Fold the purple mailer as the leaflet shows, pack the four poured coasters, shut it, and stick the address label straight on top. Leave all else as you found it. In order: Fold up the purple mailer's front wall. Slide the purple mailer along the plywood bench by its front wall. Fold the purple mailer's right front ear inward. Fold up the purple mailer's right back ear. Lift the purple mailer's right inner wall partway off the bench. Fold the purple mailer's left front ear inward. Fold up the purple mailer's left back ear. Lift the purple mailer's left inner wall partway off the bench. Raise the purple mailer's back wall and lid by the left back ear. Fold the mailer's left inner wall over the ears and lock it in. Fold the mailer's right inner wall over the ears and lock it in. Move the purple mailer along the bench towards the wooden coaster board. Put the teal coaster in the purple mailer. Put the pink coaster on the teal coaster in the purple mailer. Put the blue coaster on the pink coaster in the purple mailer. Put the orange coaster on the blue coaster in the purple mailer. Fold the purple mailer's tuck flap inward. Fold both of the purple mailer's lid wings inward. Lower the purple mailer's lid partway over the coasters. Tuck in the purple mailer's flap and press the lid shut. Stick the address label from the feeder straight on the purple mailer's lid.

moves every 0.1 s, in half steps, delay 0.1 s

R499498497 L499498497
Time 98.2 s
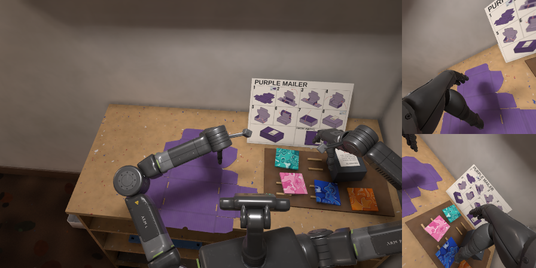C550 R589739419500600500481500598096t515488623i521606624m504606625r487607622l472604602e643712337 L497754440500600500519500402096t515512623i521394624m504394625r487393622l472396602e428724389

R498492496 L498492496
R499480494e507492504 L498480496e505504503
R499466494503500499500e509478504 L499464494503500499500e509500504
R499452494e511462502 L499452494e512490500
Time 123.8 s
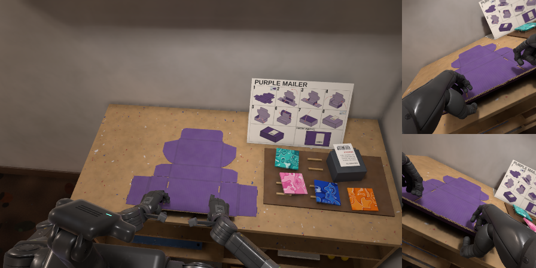C550 R487800397475594522515482597022t516520607i517573607m506543574r490541566l479539560e548758304 L445796403530594514485519403032t515477624i521430625m504429625r488429622l473426609e349776373

Ri500495501 Lt500497500i500505500m500504500r500505500l500505500
Rt500502500i500495500 Lt500497500i500505500m500504500r500505500l500505500
Rt500502500i501494500 Lt500496500i500505500m500504500r500505500l500505500
Rt500503500i501494500 Lt500496500i500505500m500504500r500505500l500505500
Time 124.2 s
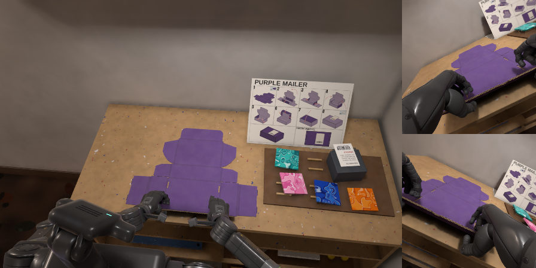C550 R487800397475594522515482597017t517523607i517567608m506543574r490541566l479539560e548758304 L445796403530594514485519403023t515473624i521436625m504434625r488435622l472432609e349776373

Rt500504500i500495500 Lt500496500i500505500m500504500r500505500l500505500
Rt500504500i500494500 Lt500496500i500506500m500504500r500505500l500506500
Rt501504500i501494500 Lt500496500i500506500m500504500r500505500l500506500
Rt501504500i501494500 Lt500501500i500506500m500504500r500505500l500506500
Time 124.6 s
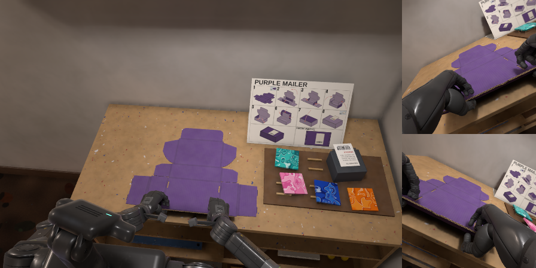C550 R487800397475594522515482597008t517528607i518560608m506543574r490541566l479539560e548758304 L445796403530594514485519403013t515469624i521443626m504439625r488441622l472439609e349776373

Rt501504499i501494499 Li500506500m500504500r500505500l500506500
Rt500504499i501494499 Lt500502500m500505500r500505500l500505500
Rt499504500 Lm500505500
Rt500500499i500499499r500500499 Lm500505500
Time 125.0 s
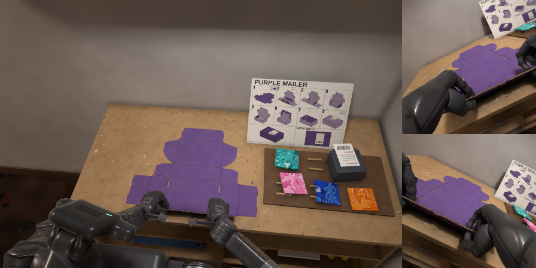C550 R487800397475594522515482597000t518532606i519552608m506543574r490541567l479539560e548758304 L445796403530594514485519403008t515470624i521449626m504445625r488448622l472446610e349776373

Rt500503498i500498498m500500498r500500498l500500498 Lt500497500i500501500m499500500
Rt501505497i501496497m500500497r500500497l500500497 Lt501492498i500503498m500500499
Rt501507497i501495497m500500497r500500497 Lt500495500i500500499m500502500
Rt501508497i501494498m500500497r500500497l501500497 Lt500499500i500501500m500499500r500502500l500502500
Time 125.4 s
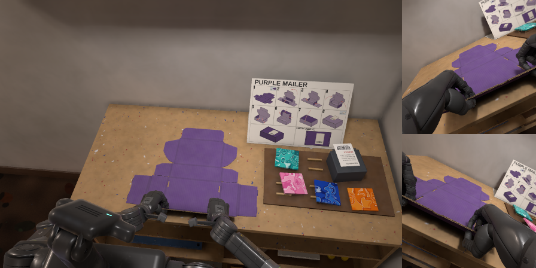C550 R487800397475594522515482597000t518534606i520550606m506543572r490541565l479539558e548758304 L445796403530594514485519403003t515467624i521451625m504447625r488449622l472447609e349776373

Rm500500497r500500497 Lt501494499i500504499m500501500r500502499l500504500
Rt500508496i500494497m500500497r500500497l501501498 Lt501489497i499507498m500502499r500503499
Rm500500497r500500497l500500498 Lt502485495i499507497
Rm500500497r500500497l500500498 Lm500502499
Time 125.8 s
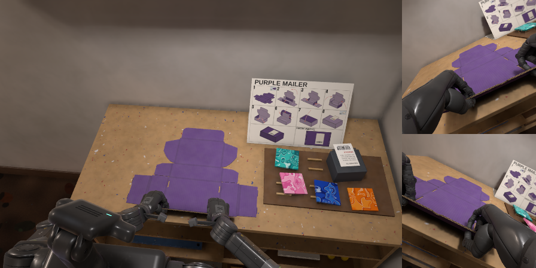C550 R487800397475594522514481597000t518534607i519550607m506543568r490542562l479540555e549758304 L445796403530594514485519403000t515465624i521451625m504449625r487449622l472450610e349776373

Li499508497m500503499r501504498
Rm500500497r500500497l500501498 Lt501486496
hold
hold
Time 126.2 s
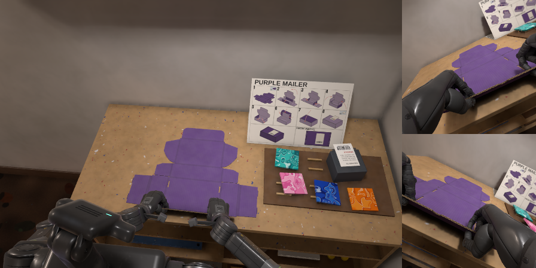C550 R487800397475594521514482597000t518534607i520550607m506544564r490543560l478541552e549758304 L445796403530594514485519403000t515465624i520452625m504449625r487449622l472451610e349776373

Rm500501498r500501497l500501499
hold
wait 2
R494498506498502499500 L493498507497500501500
R478496526490502501500 L479496529487498501500
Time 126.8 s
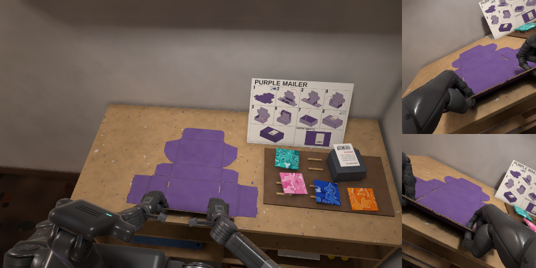C550 R487800397475594522514482597000t518534607i520550607m506545563r490544558l478541551e549758304 L445796403530594514485519403000t515465624i520452625m504449625r487449622l472451610e349776373

R462494547482502502500 L461494549479498503500
R451494557482500502500 L451494557479500503500
R447494556486500500500 L446494553484500502500
R446494551493500500500 L445496548e453470506
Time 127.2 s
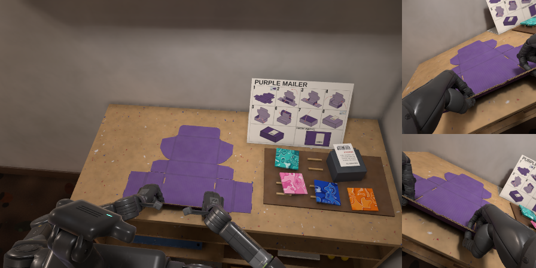C550 R481800404474596513515491598000t518534607i520550607m506545563r490544557l478541551e543764316 L439796411528596504485508401000t515465624i520452625m504449625r487449622l472450610e345772375

R445496545 L444498542e451472502
R443496544 L444496542r500503499
R443498544 L442498541500498500500
R445496545 L444498542
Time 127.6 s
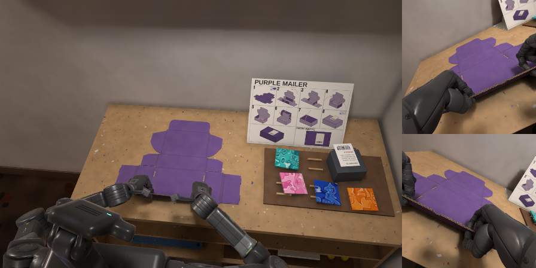C550 R470799414474596509514495599000t518534607i520550607m506545563r490544557l478541551e533772329 L428795420528596501485505401000t514465624i520452625m504449625r487449622l472451610e335766376

R451498540 L449500538
R469498523 L469498523
R488498507
hold
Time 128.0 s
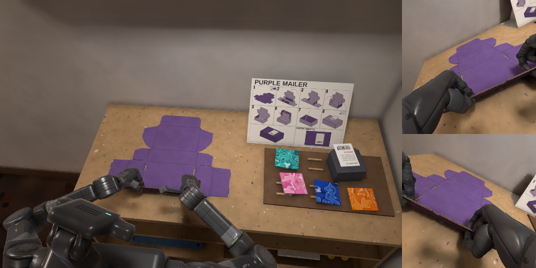C550 R461799422474596509514495599000t518534607i520550607m506545563r490544557l478541551e524775338 L418795428528596501486505401000t514465624i520452625m504449625r487449622l472451610e328763374

hold
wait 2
R501498498
L500500496
R502498497
